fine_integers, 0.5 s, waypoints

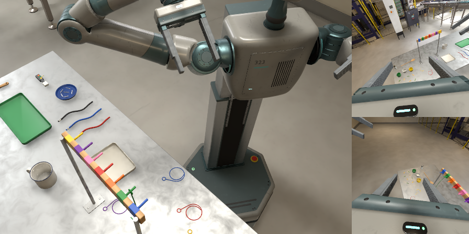R 263 -309 1489, 82 21 -53, 20 -98 -8, 90. L 480 15 1548, 32 -82 -47, -94 -31 -10, 128. Camera 889 -480 2076, -61 11 -79, 18 98 0
26346,-30945,148898,-26066,-2091,-14217,9027,47991,1477,154793,18350,-14156,11946,12800

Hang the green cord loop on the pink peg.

34131,-38455,145898,-27697,3216,-11974,7128,47975,1506,154791,18347,-14154,11949,12800
